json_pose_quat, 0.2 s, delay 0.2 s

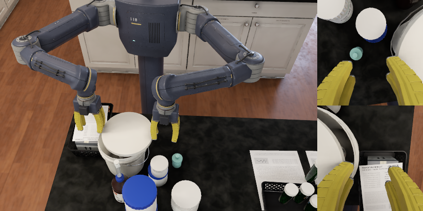R 648 -130 209, 17 0 -99, -1 -100 0, 58. L 648 167 210, 17 1 -99, 0 -100 -1, 57. Camera 1308 242 1188, -64 -10 -77, -15 99 0
{"right": {"position": [0.648, -0.130, 0.209], "rotation": [0.002, 0.996, -0.004, 0.085], "gripper": 0.058}, "left": {"position": [0.648, 0.167, 0.210], "rotation": [0.004, -0.997, 0.001, -0.083], "gripper": 0.057}}

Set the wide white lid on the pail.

{"right": {"position": [0.662, -0.145, 0.203], "rotation": [0.000, 0.996, -0.002, 0.087], "gripper": 0.059}, "left": {"position": [0.662, 0.143, 0.205], "rotation": [-0.001, -0.996, 0.001, -0.087]}}
